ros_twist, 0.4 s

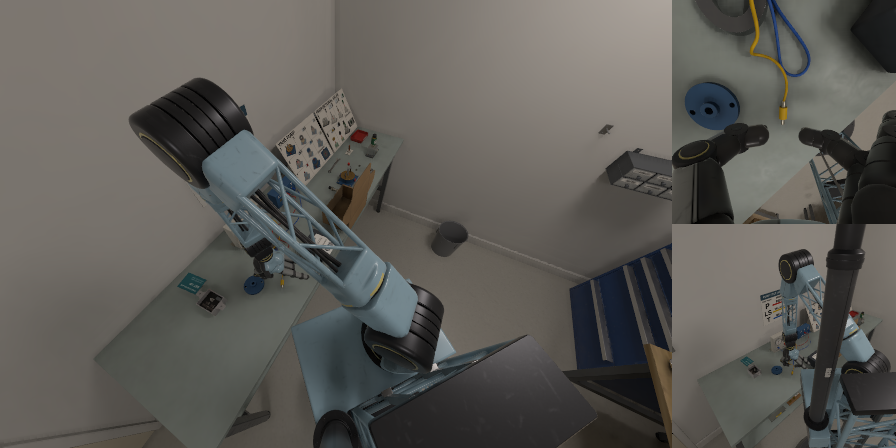R 475 254 82, -1 -6 -100, -26 -96 6, 36, tips 0 -31 158, 30 124 157, 0 28 160, -30 122 160. Base. Camera 9 176 986, 56 -23 -80, -38 -93 0

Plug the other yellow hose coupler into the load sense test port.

twist: {linear: {x: -0.001, y: -0.003, z: -0.023}, angular: {x: 0.00, y: 0.00, z: 0.00}}
gripper: {position: 0.027}
thumb: {thumb_x: 0.000, thumb_y: 0.012, thumb_z: 0.000}
index: {index_x: 0.000, index_y: 0.000, index_z: 0.000}
middle: {middle_x: 0.000, middle_y: -0.011, middle_z: 0.000}
ring: {ring_x: 0.000, ring_y: -0.003, ring_z: 0.002}
cmd_vel: {linear: {x: 0.000, y: 0.000}, angular: {z: 0.000}}
